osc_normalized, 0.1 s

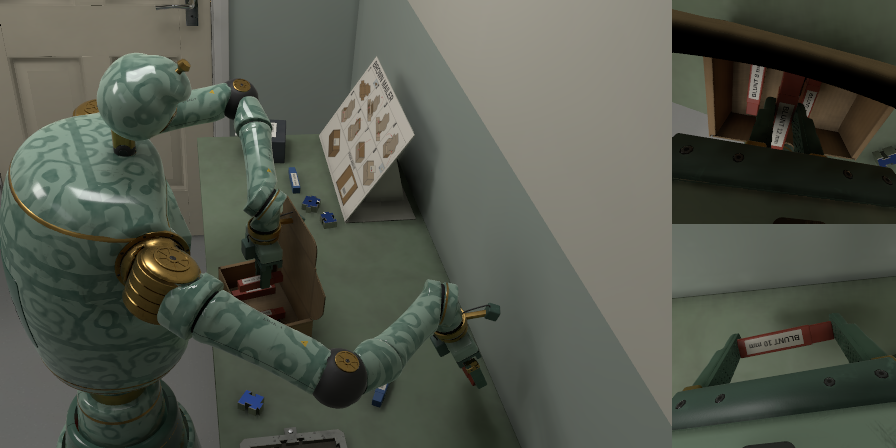R 639 -342 93, 46 -6 -88, -11 -99 1, 99. L 337 27 90, 0 0 -100, -2 -100 0, 20. Base. Camera -109 -1146 1245, 36 70 -62, 91 -41 8

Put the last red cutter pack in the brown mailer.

[-0.076, 0.033, 0.006, -0.001, -0.003, 0.012, -0.72, 0.001, 0.000, -0.117, 0.000, 0.000, 0.000, 0.72, 0.000, 0.000, 0.000]
